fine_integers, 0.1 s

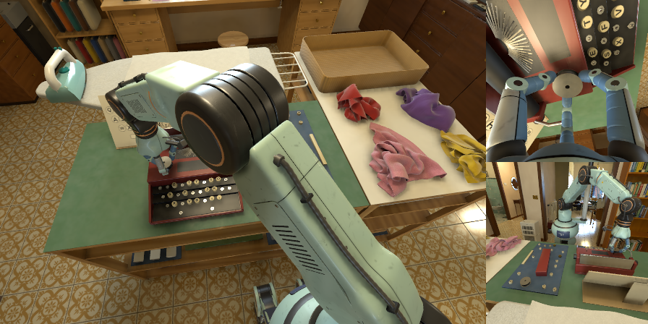R 463 397 932, 0 0 -100, -65 76 0, 42, tips 0 -28 147, 26 15 147, -25 15 146. Base. Head -8 56. Camera 43 200 1515, 55 -8 -83, -14 -99 0
46311,39675,93185,10857,-29463,49,4164,0,-2758,14652,2568,1464,14651,-2532,1477,14612,0,0,0,-1381,9800

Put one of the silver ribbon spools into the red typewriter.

46310,39674,92435,10855,-29459,49,2713,0,-2109,14447,1580,977,14345,-1570,984,14248,18,1,0,-1379,9781
